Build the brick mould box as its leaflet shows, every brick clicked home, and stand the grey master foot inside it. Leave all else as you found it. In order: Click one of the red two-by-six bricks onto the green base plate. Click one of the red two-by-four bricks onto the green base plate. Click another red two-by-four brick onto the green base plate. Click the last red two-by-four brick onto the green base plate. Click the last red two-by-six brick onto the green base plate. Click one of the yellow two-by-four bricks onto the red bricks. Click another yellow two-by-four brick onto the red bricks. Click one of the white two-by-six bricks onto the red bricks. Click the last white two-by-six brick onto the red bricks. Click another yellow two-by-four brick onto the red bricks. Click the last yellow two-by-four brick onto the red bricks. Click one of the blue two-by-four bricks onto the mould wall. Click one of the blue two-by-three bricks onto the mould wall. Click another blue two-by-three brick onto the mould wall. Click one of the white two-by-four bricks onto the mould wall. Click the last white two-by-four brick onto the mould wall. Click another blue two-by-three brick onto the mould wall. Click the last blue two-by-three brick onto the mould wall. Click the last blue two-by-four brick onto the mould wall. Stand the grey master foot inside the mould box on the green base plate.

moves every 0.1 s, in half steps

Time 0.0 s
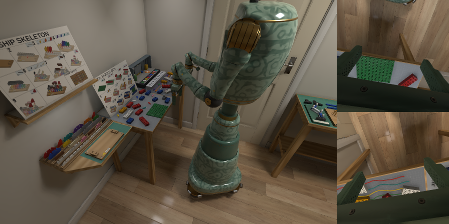C537 R542668573501600499463499407110e600616531 L515656485500600499463499407110e560617430

hold
L490494487
L474486463
L456478436503500501500
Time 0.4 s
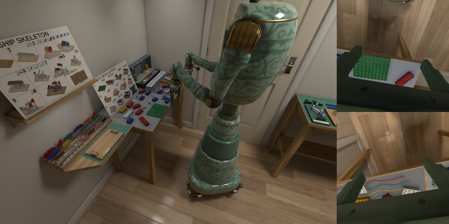C537 R542668573501600499463499407110e600616531 L511654479500600500463500407110e559617429

L440468410
L438464394e483500466
L441462386e485498469
L454464391e477496451
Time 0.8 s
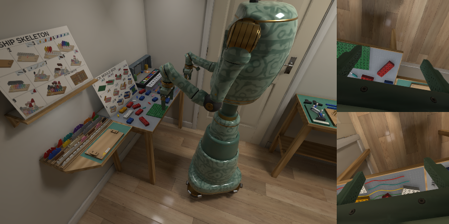C537 R542668573501600499463499407110e600616531 L498646456500600501463501407110e557617422

L466466399e455484398
L475468400e443468359
L484466390e453448342
L494462377499500498500e470430337
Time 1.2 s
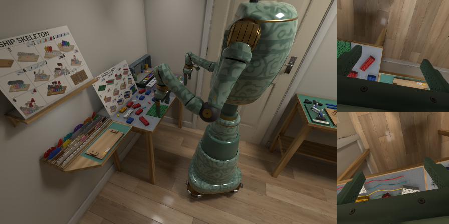C537 R542668573501600499463499407110e600617531 L493638433499600500463500407110e547610394

L507460373e495414344
L518462373499500498500e520406357
L528462377
L536464379
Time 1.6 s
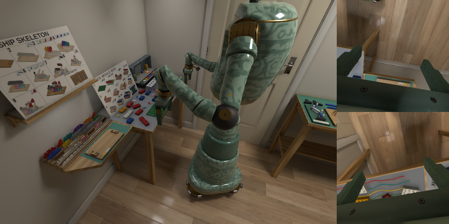C537 R542668573501600499463499407110e600616531 L497630408500600500463500407110e552592364

L542466384e587466448
L545470392e587480470
L537478417e567488483
L526486443
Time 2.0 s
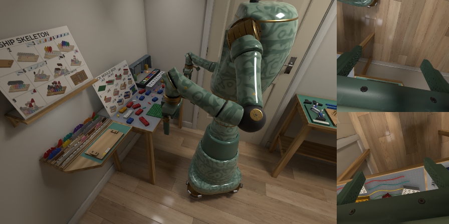C537 R542668573500600499463499407110e600616531 L506623386500600501463501407110e569587356

L514496470
L504500490
hold
hold
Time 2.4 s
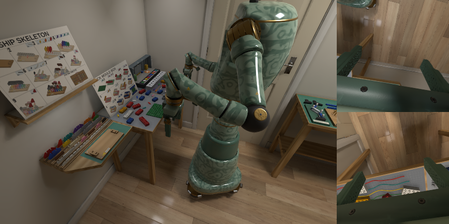C537 R542668573501600499463499407110e600616531 L507623383500600500463500407110e572586355

R500482500
R500464500503500501500
R500462500
R502470499
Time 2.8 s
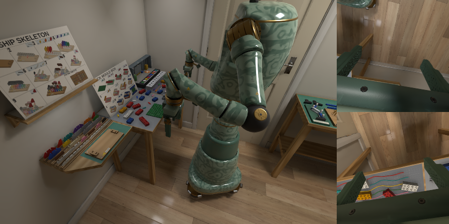C537 R542662573500600500463500407110e600617532 L507623383500600500463500407110e572586355

R500484500
R500494500
hold
hold
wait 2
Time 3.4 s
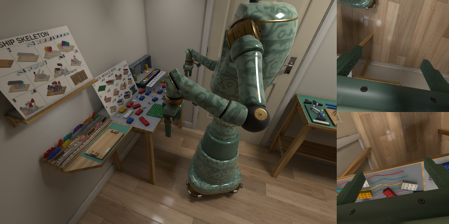C537 R542660573500600500463500407110e601617533 L507623383500600500463500407110e572586355

R499502503503496501500
R496504506505492502500
R495504509507490501500
R495504513512486502500
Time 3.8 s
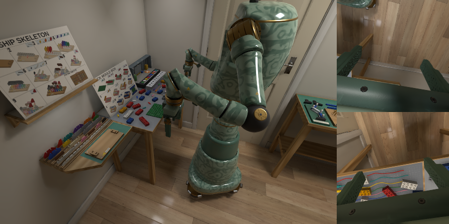C537 R541661574499600504467503406110e601617532 L507623383500600500463500407110e572586355

R492504517514482503500
R487504516517478504500
R484504520519474505500
R479504522521472504500
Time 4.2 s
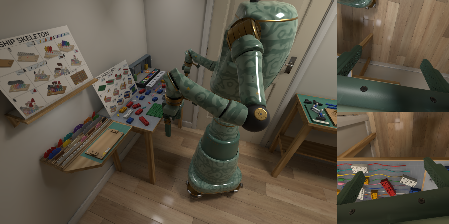C537 R538662578495599516483515402110e602617531 L507623383500600500463500407110e572586355

R477502527528466504500
R482496545538450497500
R499486570553430482500
R516474589563418465500
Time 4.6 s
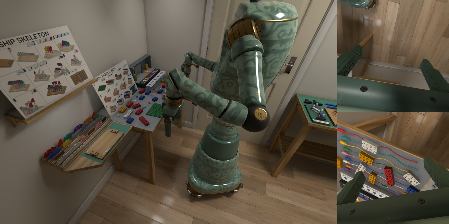C537 R535661588488591540522542412110e606618534 L507623383500600500463500407110e572586355

R524464594568412450500e551500554
R521458587569410438500e552496556
R515454576574408428500e557490563
R507452562575408421500e558484566
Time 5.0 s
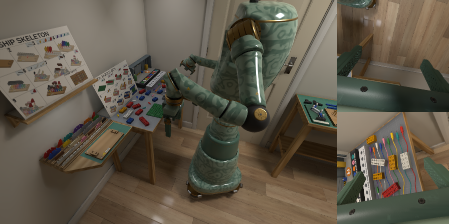C537 R539654606485569570581550468110e618617548 L507623383500600500463500407110e572586355

R501452548577408411500e559476568
R495456528582408402500e560470570
R482460508590406399500e556462572
R433446474597400411500e535460572
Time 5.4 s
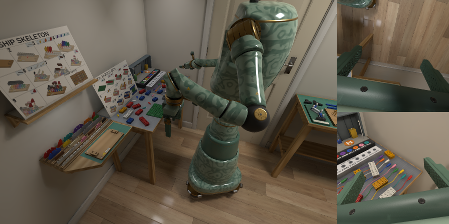C537 R537643614459532585578465552110e631610563 L507623383500600500463500407110e572586355

R370420429590398445500e494466563
R343406391577402472500e466474553
R352412365571404483500e456474549
R382428348574406484500e456472549
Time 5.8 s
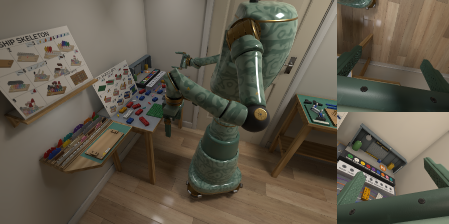C537 R511627597416509554524417550110e626604576 L507623383500600500463500407110e572586355

R416450342576408485500e459468548
R449474343578410484500e460464545
R479500357582412483500
R506524376582414483500
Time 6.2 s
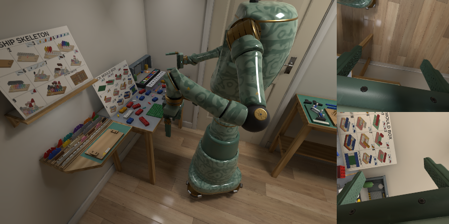C537 R495620559402510484492401489110e617596586 L507623383500600500463500407110e572586355

R531546400584418482500e472460536
R551560431582422483500e474456537
R566568461581424481500e475454534
R576574494579428477500
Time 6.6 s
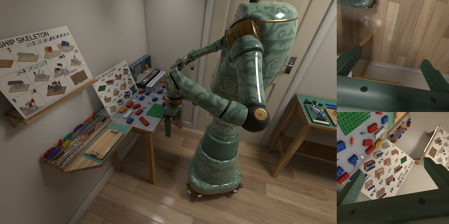C537 R506634544427546449506429429110e612587593 L507623383500600500463500407110e572586355

R581572527577434476500
R586564555572436476500
R581542572567440474500
R562494569553450476500e484444529
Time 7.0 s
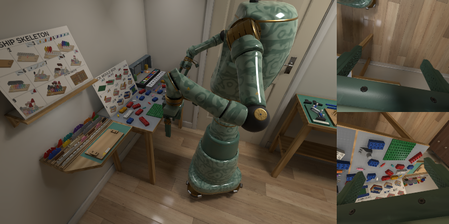C537 R525648555463583458538472412110e611577599 L507623383500600500463500407110e572586355

R540444555538462482500e486434530
R531416541529468486500e491434525
R529412533522472486500e496440521
R533416532521474487500e501446517
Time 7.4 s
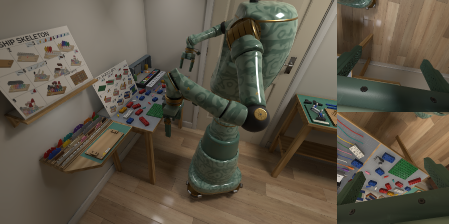C537 R534634566483595474558488419110e610563605 L507623383500600500463500407110e572586355

R532422530521476489500e504450514
R531428528519480490500e507456510
R531436526518482490500e508464508
R529444522517484493500e507466506
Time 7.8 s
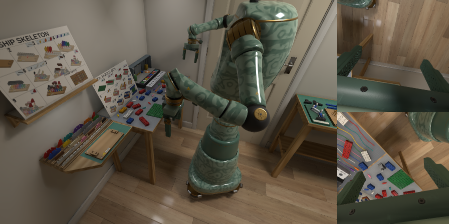C537 R542619573494599487570495429110e612554608 L507623383500600500463500407110e572586355

R526452520515486494500e509470505
R520458516513488495500
R516466513509490496500
R513474510507492497500
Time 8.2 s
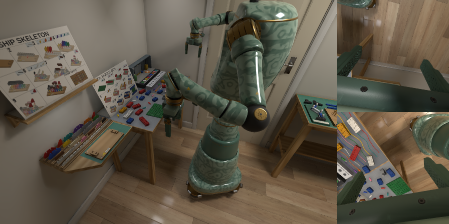C537 R547610578499600497577499436110e615548608 L507623383500600500463500407110e572586355

R509482507506496498500
R506488504504498498500
hold
hold
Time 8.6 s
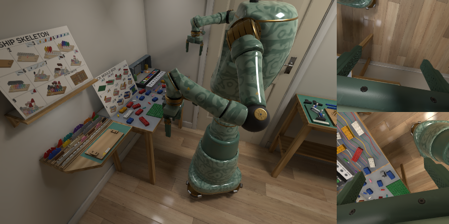C537 R549608579500600500578500438110e615547609 L507623383500600500463500407110e572586355

hold
R500504500 L500504500e500492489
R500512500e498512501 L500512500e499478477
R500522500e498524501 L500522500e496476471
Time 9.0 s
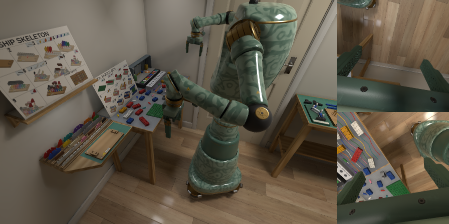C537 R549609579500600500578500437110e615549609 L507624383500600500463500407110e572584353

R500530500e498536501 L500530500e495488474
R502540499e499546503 L500538500e495500478
R500548500e499550503 L500546500500500500500e496510484
R500554500499500498500e498552501 L502554499e498516490
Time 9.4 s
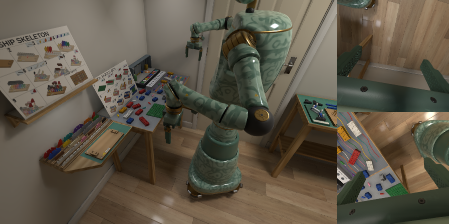C537 R549620579500600500578500437110e615558609 L507634383500600500463500407110e571584348

R500548500e498548501 L500550500e499520492
R500544500e499544503 L500544500e498522494
R500540500e499542503 L500538500e498524496
R500536500e499540503 L502536499e498526496
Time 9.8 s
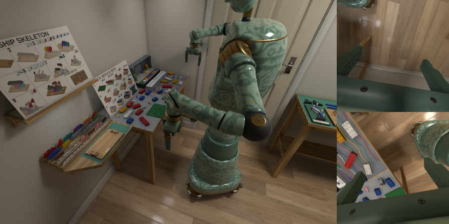C537 R549629579501600500578499437110e614568609 L507644383500600500463500407110e570588347

R500542500e499544503 L502542499e499528498
R500542500e499544503 L500542500e497530499
R500540500e499542503 L500540500e497530499
R500538500e499542503 L502538499e497530499
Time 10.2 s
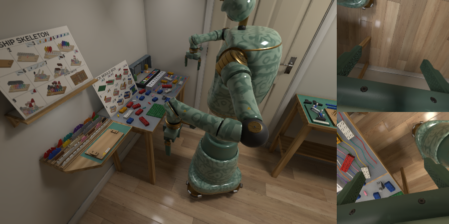C537 R549638579501600500578499437110e614578610 L507653383500600500463500407110e570595347

R502544499e499546503 L500542500e498532501
R502542499e499544503 L500542500e498532501
R500540500e499542503 L500540500e498532501
R500538500e497540503 L500538500e498530501
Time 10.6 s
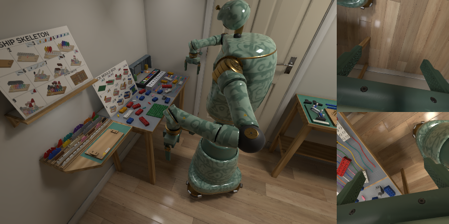C537 R549648579500600500578499437110e614587611 L507663383500600500463500407110e570602347

R500542500e497542503 L502542499e499532503
R500540500e497542503 L502540499e499532503
R501540502e500544504 L500540500e499532503
R500540500e500544504 L500540500e499532503
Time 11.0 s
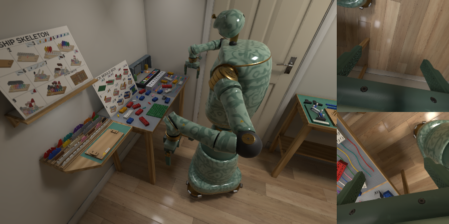C537 R549657579500600500578499437110e613597612 L507672383500600500463500407110e570609347

R502540499e497542503 L500540500e499530503
R502536499e498542505 L502538499e501528502
R502530499e498540505 L502530499e502528504
R500522500e497530503 L502522499
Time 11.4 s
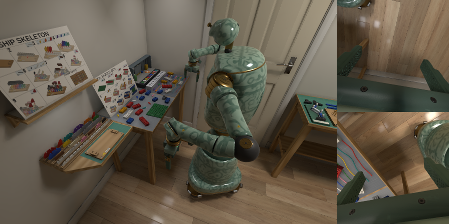C537 R549664579501600500578499437110e613606613 L507679383500600500463500407110e570615348

R500510500e501516502 L500510500
Le497492497
hold
hold
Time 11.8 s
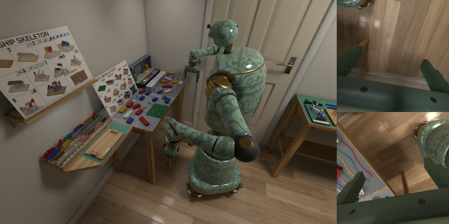C537 R549665579500600500578500437110e613608613 L507680383500600500463500407110e570615347

hold
hold
R502500499501500502500 E496493
E483471
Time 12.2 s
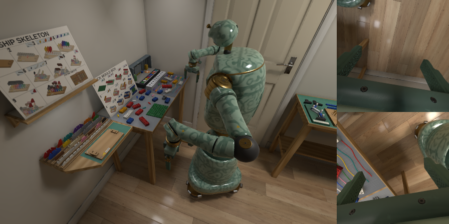C537 R549665579500600500578500437110e613608613 L507680383500600500463500407110e570615347

R500500500 E465441
E450416
E446408
E455423
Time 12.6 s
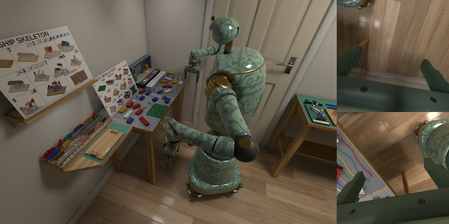C537 R549665579500600500578500437110e613608613 L507680383500600500463500407110e570615347

E473453
hold
hold
hold
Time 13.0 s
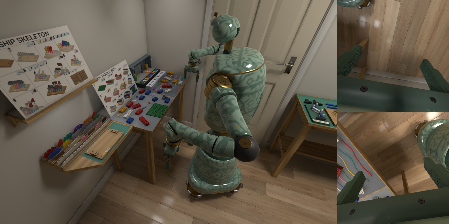C537 R549665579500600500578500437110e613608613 L507680383500600500463500407110e570615347

hold
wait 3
B504500504
B510501511
B516502517
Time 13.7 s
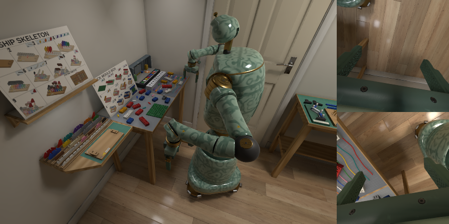C537 R546665579499600500579500439110e609608614 L507680382500600500464500407110e570615348

R497500500 B521502522
B526503526
B528503529
B530503530
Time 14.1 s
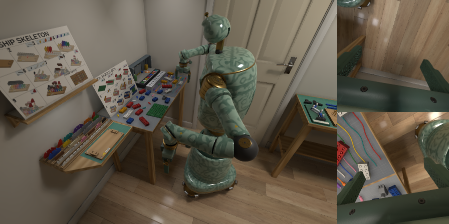C537 R527665577500600500583500445110e588608616 L503680378500600500472500404110e569615348

B529503530
B528503530
B526503527
B522503523
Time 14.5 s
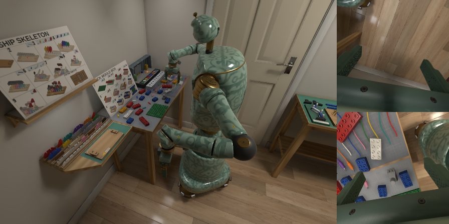C537 R508665573500600500588500452110e563608618 L501680373500600500479500402110e568615349

B517502517
B512501512
hold
hold
